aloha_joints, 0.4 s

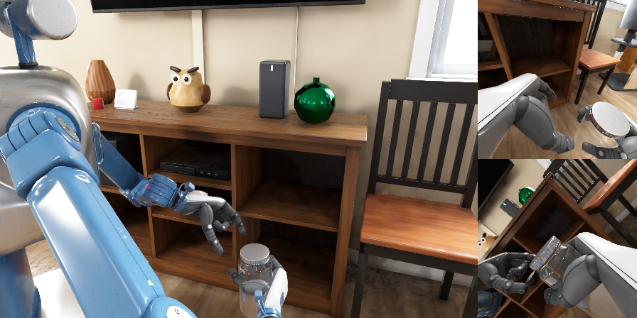R joints 32 65 -78 92 17 48 116, 547 -232 459, -22 97 -5, 97 23 9, 64, tips 21 18 176, 30 108 177, 7 98 177, -18 102 172, -39 127 155. L joints 31 13 -75 126 -15 -102 118, 529 -146 511, 34 -52 -79, -84 -54 0, 73, tips 21 -2 177, 21 -131 178, 9 -62 106, -14 -57 94, -30 -55 84. Torso joints 21. Camera 159 -1021 1130, 39 85 -34, 91 -42 -1
[0.537, 0.234, -1.304, 2.195, -0.265, -1.781, 2.066, 0.54, 0.021, -0.002, 0.177, 0.021, -0.131, 0.178, 0.009, -0.062, 0.106, -0.014, -0.057, 0.094, -0.030, -0.055, 0.084, 0.561, 1.130, -1.367, 1.611, 0.304, 0.845, 2.025, 0.47, 0.021, 0.018, 0.176, 0.030, 0.108, 0.177, 0.007, 0.098, 0.177, -0.018, 0.102, 0.172, -0.039, 0.127, 0.155, 0.021]

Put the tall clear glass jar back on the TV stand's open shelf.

[0.462, 0.265, -1.321, 2.184, -0.386, -1.841, 2.182, 0.54, 0.021, -0.002, 0.177, 0.021, -0.131, 0.178, 0.009, -0.062, 0.106, -0.014, -0.057, 0.093, -0.030, -0.055, 0.084, 0.289, 1.163, -1.171, 1.807, 0.884, 0.645, 1.449, 0.36, 0.024, 0.041, 0.175, 0.030, 0.095, 0.177, 0.007, 0.096, 0.177, -0.018, 0.097, 0.171, -0.039, 0.126, 0.155, 0.022]
